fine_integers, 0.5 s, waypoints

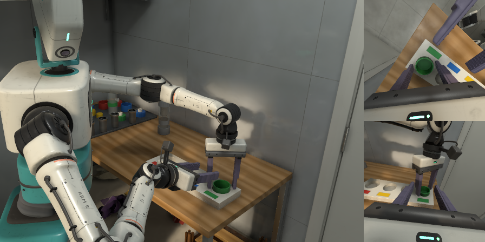R 488 -64 979, 79 53 -31, 56 -83 0, 68. L 563 -25 896, 0 0 -100, -98 21 0, 74. Camera 187 -981 1547, 21 90 -38, 98 -22 4
48791,-6426,97928,-21940,-6718,-16007,6794,56252,-2503,89583,19753,-24406,-17,7409

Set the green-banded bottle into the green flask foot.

48796,-6436,97955,-21940,-6717,-16007,6794,55602,981,93856,20167,-24088,-14,7409
